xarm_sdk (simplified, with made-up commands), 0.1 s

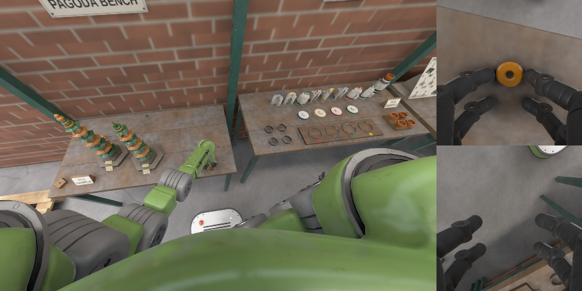R 167 -503 318, 0 0 -100, 58 81 0, 57, tips 18 -37 146, 18 36 147, -18 36 146, -18 -36 147. L 467 -1 15, 0 0 -100, -18 98 0, 31, tips 19 23 147, 18 -24 147, -18 -24 147, -18 23 147. Base. Camera 96 -11 945, 48 -7 -87, -15 -99 0
right.set_servo_cartesian([167.4, -503.3, 318.4, 179.9, 0.0, 144.3])
right.set_gripper_position(384)
right.move_thumb(18.1, -36.7, 146.4)
right.move_index(18.4, 36.3, 146.5)
right.move_middle(-18.4, 36.3, 146.5)
right.move_ring(-18.4, -36.2, 146.5)
left.set_servo_cartesian([467.5, -0.6, 14.9, -179.8, -0.1, -169.8])
left.set_gripper_position(208)
left.move_thumb(18.6, 22.9, 147.0)
left.move_index(18.4, -23.9, 146.8)
left.move_middle(-18.4, -23.9, 146.7)
left.move_ring(-18.4, 22.9, 146.6)
base.move(0.0, 0.0, 0.0)

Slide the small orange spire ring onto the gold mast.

right.set_servo_cartesian([167.3, -503.2, 318.4, 180.0, 0.0, 144.3])
right.set_gripper_position(387)
right.move_index(18.4, 36.4, 146.5)
right.move_middle(-18.4, 37.1, 146.5)
right.move_ring(-18.4, -37.2, 146.6)
left.set_servo_cartesian([467.3, 0.1, 13.0, -179.7, 0.1, -169.8])
left.set_gripper_position(87)
left.move_thumb(18.6, 19.1, 147.0)
left.move_index(18.4, -19.6, 146.9)
left.move_middle(-18.4, -20.5, 146.8)
left.move_ring(-18.4, 20.0, 146.8)
